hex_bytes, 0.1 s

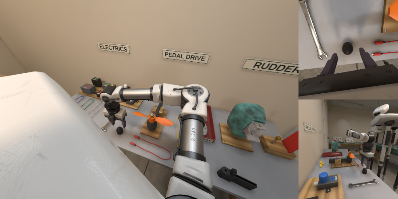R -180 527 397, 2 100 0, 96 -2 -27, 62. Base. Camera 600, 0 64 77, 100 0 0

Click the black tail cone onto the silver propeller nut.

7FC7F98078018037CF6F3800800800
